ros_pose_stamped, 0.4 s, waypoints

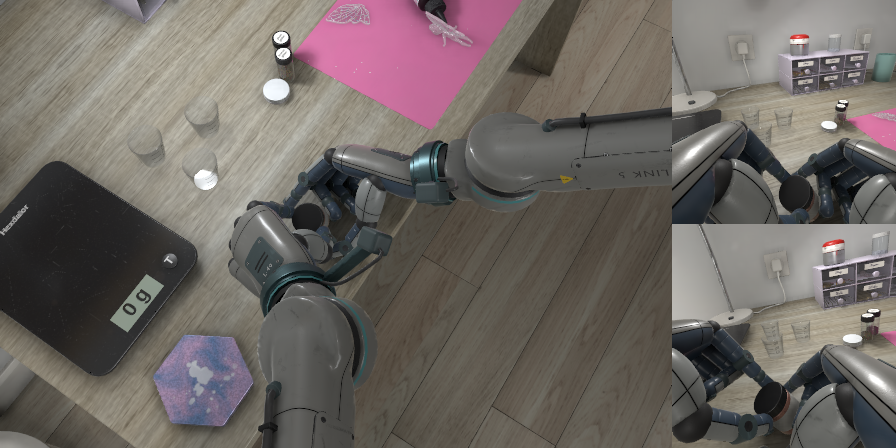R 675 121 19, -1 76 -65, 100 3 2, 36, tips 15 11 122, 15 85 123, 6 39 93, -8 31 77, -18 32 68. L 675 136 43, 26 -53 -81, -94 -34 -8, 12, tips 16 -22 122, 15 -65 123, 7 -33 70, -8 -29 64, -17 -31 56. Camera 392 276 745, 34 -22 -92, -59 -81 -2
right_pose: {position: {x: 0.6747, y: 0.1208, z: 0.0185}, orientation: {x: -0.629, y: -0.656, z: -0.296, w: 0.293}}
right_gripper: {position: 0.0358}
right_thumb: {thumb_x: 0.0150, thumb_y: 0.0110, thumb_z: 0.1215}
right_index: {index_x: 0.0153, index_y: 0.0847, index_z: 0.1225}
right_middle: {middle_x: 0.0056, middle_y: 0.0390, middle_z: 0.0933}
right_ring: {ring_x: -0.0084, ring_y: 0.0313, ring_z: 0.0771}
right_little: {little_x: -0.0179, little_y: 0.0323, little_z: 0.0682}
left_pose: {position: {x: 0.6748, y: 0.1361, z: 0.0427}, orientation: {x: 0.770, y: -0.557, z: 0.274, w: 0.148}}
left_gripper: {position: 0.0119}
left_thumb: {thumb_x: 0.0162, thumb_y: -0.0219, thumb_z: 0.1215}
left_index: {index_x: 0.0153, index_y: -0.0649, index_z: 0.1226}
left_middle: {middle_x: 0.0068, middle_y: -0.0326, middle_z: 0.0697}
left_ring: {ring_x: -0.0078, ring_y: -0.0291, ring_z: 0.0636}
left_little: {little_x: -0.0172, little_y: -0.0311, little_z: 0.0562}

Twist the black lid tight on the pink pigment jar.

right_pose: {position: {x: 0.6750, y: 0.1205, z: 0.0182}, orientation: {x: -0.630, y: -0.656, z: -0.295, w: 0.293}}
right_gripper: {position: 0.0349}
right_thumb: {thumb_x: 0.0150, thumb_y: 0.0109, thumb_z: 0.1215}
right_index: {index_x: 0.0150, index_y: 0.0847, index_z: 0.1225}
right_middle: {middle_x: 0.0057, middle_y: 0.0368, middle_z: 0.0875}
right_ring: {ring_x: -0.0084, ring_y: 0.0315, ring_z: 0.0775}
right_little: {little_x: -0.0179, little_y: 0.0323, little_z: 0.0702}
left_pose: {position: {x: 0.6740, y: 0.1373, z: 0.0407}, orientation: {x: 0.770, y: -0.557, z: 0.273, w: 0.149}}
left_gripper: {position: 0.0153}
left_thumb: {thumb_x: 0.0162, thumb_y: -0.0191, thumb_z: 0.1216}
left_index: {index_x: 0.0145, index_y: -0.0693, index_z: 0.1227}
left_middle: {middle_x: 0.0068, middle_y: -0.0326, middle_z: 0.0688}
left_ring: {ring_x: -0.0087, ring_y: -0.0291, ring_z: 0.0637}
left_little: {little_x: -0.0172, little_y: -0.0311, little_z: 0.0552}
